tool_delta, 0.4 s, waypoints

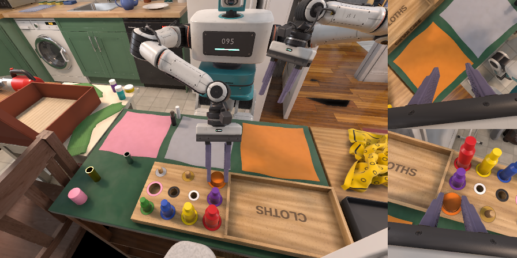R 50 498 289, -3 82 -58, -100 0 5, 41. L 260 375 538, -25 94 -24, -68 0 73, 62. Base. Camera 553, -3 70 71, 100 5 0

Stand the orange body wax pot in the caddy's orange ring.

R498501502500500500513 L500500500 B500500500
